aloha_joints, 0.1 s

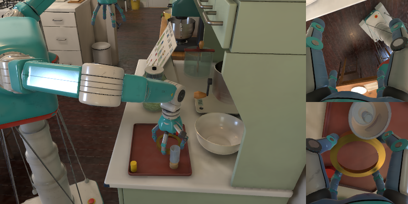R joints 84 78 -103 94 101 -62 -104, 459 -438 914, -1 0 -100, -67 74 0, 84, tips 0 -48 123, 49 0 123, 0 50 123, -48 0 123. L joints 119 45 -79 87 -58 98 -21, 420 91 1231, 0 0 -100, 0 -100 0, 126, tips 0 73 123, 73 0 123, 0 -73 123, -73 0 123. Torso joints 474. Base. Camera 116 -1025 1530, 36 76 -54, 91 -42 0
[2.072, 0.785, -1.375, 1.514, -1.011, 1.714, -0.364, 1.00, 0.000, 0.073, 0.123, 0.073, 0.000, 0.123, 0.000, -0.073, 0.123, -0.073, 0.000, 0.123, 1.466, 1.366, -1.804, 1.640, 1.767, -1.089, -1.820, 0.66, 0.000, -0.048, 0.123, 0.049, 0.000, 0.123, 0.000, 0.050, 0.123, -0.048, 0.000, 0.123, 0.474, 0.000, 0.000, 0.000]

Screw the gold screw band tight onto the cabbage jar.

[2.071, 0.786, -1.375, 1.514, -1.012, 1.713, -0.365, 1.00, 0.000, 0.073, 0.123, 0.073, 0.000, 0.123, 0.000, -0.073, 0.123, -0.073, 0.000, 0.123, 1.535, 1.380, -1.753, 1.673, 1.788, -1.193, -1.930, 0.55, 0.000, -0.015, 0.114, 0.002, 0.000, 0.106, 0.000, 0.002, 0.107, -0.001, 0.000, 0.105, 0.474, 0.000, 0.000, 0.000]
